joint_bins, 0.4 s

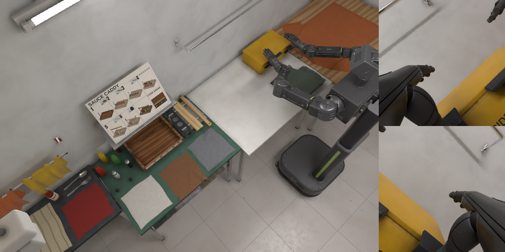R joints 42 46 -60 83 -33 -31 97, 688 -273 152, 71 0 -71, 71 1 71, 81, tips 8 -11 102, 21 114 89, 3 120 94, -13 114 89, -30 100 76. L joints 76 6 -114 67 -17 -53 121, 685 -64 152, 69 -17 -71, -68 17 -71, 81, tips 13 13 102, 21 -113 89, 3 -119 94, -13 -115 89, -30 -100 76. Torso joints 781. Base. Camera -158 1200 1821, 43 -24 -87, -64 -76 -10

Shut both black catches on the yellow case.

130 125 128 124 129 130 127 255 129 127 128 128 128 128 128 128 128 128 128 128 128 128 128 127 126 129 122 127 132 129 255 124 127 128 128 128 128 128 128 128 128 128 128 128 128 128 128 128 128 128
